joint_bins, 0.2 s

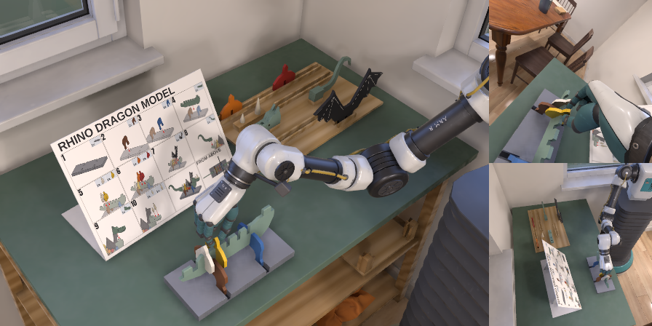R joints 32 15 90 24 -81 -12, 598 -299 142, 7 2 -100, 97 23 7, 4, tips 15 33 124, 16 60 126, 6 44 74, -9 41 65, -21 39 59. Torso joints 377. Base. Camera 936 437 1152, -34 -63 -70, -89 45 3

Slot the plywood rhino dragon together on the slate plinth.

129 128 129 128 125 129 11 128 128 128 128 128 128 128 128 128 128 128 128 128 128 128 128 128 128 128
